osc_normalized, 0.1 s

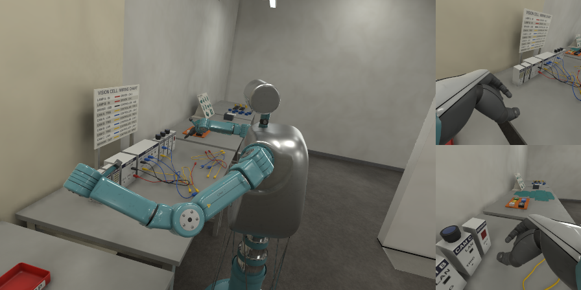R 586 -613 152, 67 0 -74, 0 -100 0, 16, tips 15 25 124, 15 69 125, 6 43 74. L 516 402 232, -23 -63 -74, -94 34 0, 16, tips 15 -25 124, 16 -68 125, 7 -43 74. Base. Camera 61 1070 694, 16 -94 -31, -97 -22 14

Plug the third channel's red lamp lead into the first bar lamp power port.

[0.000, 0.000, 0.000, 0.000, 0.000, 0.000, 0.66, 0.000, 0.000, 0.000, 0.000, 0.000, 0.000, 0.000, 0.000, 0.000, 0.000, 0.000, 0.000, 0.000, 0.000, 0.000, 0.66, 0.000, 0.000, 0.000, 0.000, 0.000, 0.000, 0.000, 0.000, 0.000, -0.011, -0.179, -0.002]
